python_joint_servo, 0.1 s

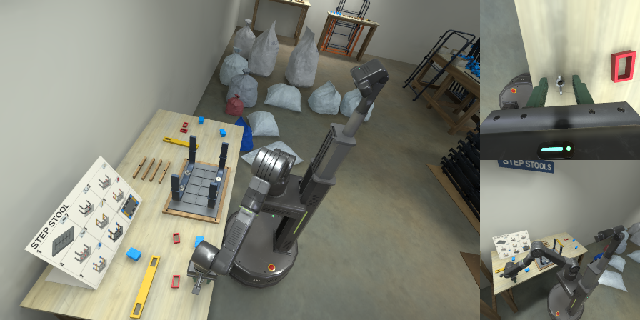R joints -70 59 68 0 53 -22, 327 544 15, 0 0 -100, 100 3 0, 42. Torso joints 410. Base. Camera 295 918 1047, -2 -73 -68, -98 -12 16
arm.servo_j([-1.220, 1.029, 1.181, 0.004, 0.933, -0.384])
arm.gripper.move(0.042)
torso.move(0.410)
base.move(0.000, 0.000, 0.000)

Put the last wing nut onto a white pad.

arm.servo_j([-1.220, 1.031, 1.179, 0.004, 0.935, -0.390])
arm.gripper.move(0.002)
